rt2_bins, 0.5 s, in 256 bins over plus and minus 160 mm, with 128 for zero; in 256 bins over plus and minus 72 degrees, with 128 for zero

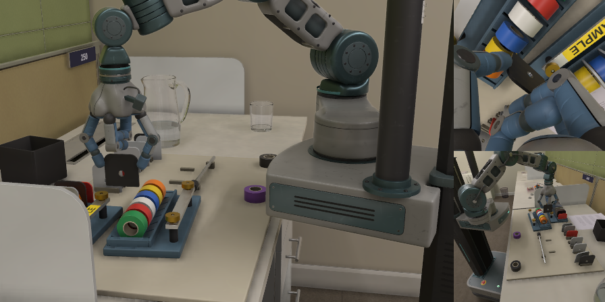R 461 199 146, 1 -1 -100, 94 34 0, 65, tips 0 -41 157, -17 0 123, 0 43 158, 22 0 94. Base. Camera -241 1024 480, 47 -84 -29, -87 -48 -1

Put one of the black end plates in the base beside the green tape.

0 68 190 128 128 128 133 175 128 128 128 128 128 128 128 128 128 128 128 128 128 128 128
